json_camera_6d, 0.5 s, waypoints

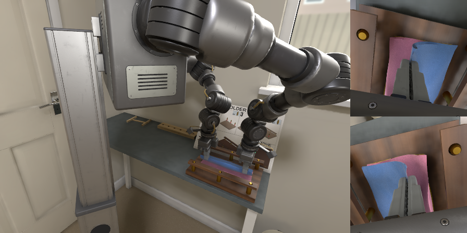R 303 231 783, 4 88 47, -53 41 -74, 2. L 151 192 868, 3 88 47, 53 -41 74, 2. Base. Camera 576, 3 -93 -37
{"right": {"position": [0.303, 0.231, 0.783], "rotation": [0.848, 0.220, -0.482, -0.529, 0.413, -0.742], "gripper": 0.002}, "left": {"position": [0.151, 0.192, 0.868], "rotation": [-0.845, -0.226, 0.485, 0.534, -0.412, 0.739], "gripper": 0.002}, "base": [0.000, 0.000, 0.000]}

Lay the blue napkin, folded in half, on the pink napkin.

{"right": {"position": [0.293, 0.251, 0.775], "rotation": [0.848, 0.223, -0.481, -0.529, 0.422, -0.737], "gripper": 0.000}, "left": {"position": [0.141, 0.212, 0.860], "rotation": [-0.845, -0.228, 0.484, 0.534, -0.424, 0.732], "gripper": 0.000}, "base": [0.000, 0.000, 0.000]}
